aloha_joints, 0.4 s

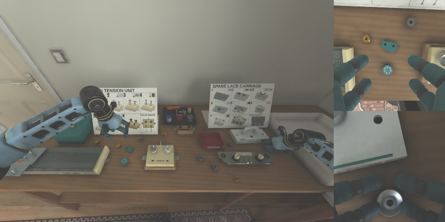R joints 32 71 -43 62 -98 52 -96, 506 -608 6, 38 -7 -92, -18 -98 0, 12, tips 19 -15 107, 19 14 107, -19 19 109, -19 -19 108. L joints 68 57 -61 114 -103 97 -37, 472 226 178, 17 -3 -99, 2 -100 4, 49, tips 19 31 131, 19 -34 132, -19 -33 131, -19 36 132. Torso joints 681. Base. Head 0 40. Camera 137 0 597, 76 0 -64, 0 -100 0
[1.190, 0.999, -1.063, 1.987, -1.801, 1.685, -0.649, 0.44, 0.019, 0.031, 0.131, 0.019, -0.034, 0.132, -0.019, -0.033, 0.131, -0.019, 0.036, 0.132, 0.566, 1.239, -0.752, 1.079, -1.710, 0.901, -1.675, 0.11, 0.019, -0.015, 0.107, 0.019, 0.014, 0.107, -0.019, 0.019, 0.109, -0.019, -0.019, 0.108, 0.681, 0.000, 0.000, 0.000, 0.000, 0.699]

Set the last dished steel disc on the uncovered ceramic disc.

[1.183, 1.169, -1.020, 1.823, -1.686, 1.760, -0.828, 0.30, 0.019, 0.025, 0.130, 0.019, -0.024, 0.131, -0.019, -0.024, 0.130, -0.019, 0.026, 0.131, 0.566, 1.235, -0.753, 1.074, -1.712, 0.899, -1.675, 0.07, 0.019, -0.013, 0.106, 0.019, 0.011, 0.105, -0.019, 0.012, 0.105, -0.019, -0.011, 0.105, 0.681, 0.000, 0.000, 0.000, -0.001, 0.699]
